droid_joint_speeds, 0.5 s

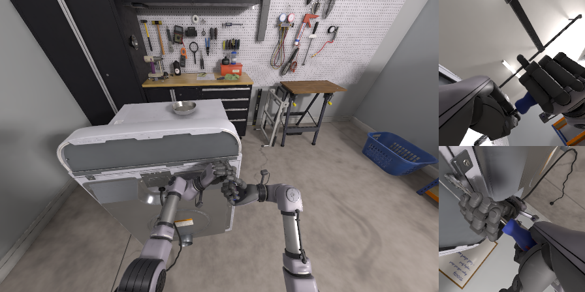R joints 30 1 94 94 -87 122, 559 -9 950, -2 75 67, 3 67 -75, 15, tips 10 8 124, 21 39 64, 5 38 66, -11 34 59, -27 36 52. L joints 46 -4 47 122 -78 -95, 637 -56 902, 18 -98 -3, -1 3 -100, 0, tips 14 -47 122, 21 -51 125, 5 -46 123, -11 -48 122, -30 -56 109. Torso joints 262. Base. Head 0 40. Camera 243 -1 1385, 76 0 -64, 0 -100 0

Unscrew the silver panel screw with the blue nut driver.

[-0.05, -0.20, -0.97, 1.94, 0.05, -0.87, 0.79, 0.000, 0.000, 0.000, 0.000, 0.004, 0.001, 0.000, -0.001, -0.013, 0.000, 0.002, -0.005, 0.000, 0.000, 0.002, -0.01, 0.00, 0.01, 0.00, 0.00, 0.01, 1.00, 0.000, 0.000, 0.000, 0.000, 0.001, -0.002, 0.000, 0.000, 0.000, 0.000, 0.000, 0.000, -0.002, -0.003, 0.001, 0.000, 0.000, 0.000, 0.000, 0.00, 0.00]
